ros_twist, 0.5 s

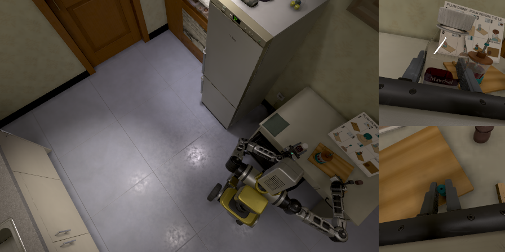R 495 -474 32, 70 -25 -67, -33 -94 0, 14. L 492 -114 133, 91 -42 3, -42 -91 0, 55. Base. Camera -333 283 1679, 27 23 -94, 62 -79 -1

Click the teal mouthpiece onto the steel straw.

right_twist: {linear: {x: 0.014, y: 0.063, z: 0.087}, angular: {x: 0.00, y: 0.00, z: 0.24}}
right_gripper: {position: 0.000}
left_twist: {linear: {x: 0.000, y: 0.000, z: 0.000}, angular: {x: 0.00, y: 0.00, z: 0.00}}
left_gripper: {position: 0.045}
cmd_vel: {linear: {x: 0.000, y: 0.000}, angular: {z: 0.000}}
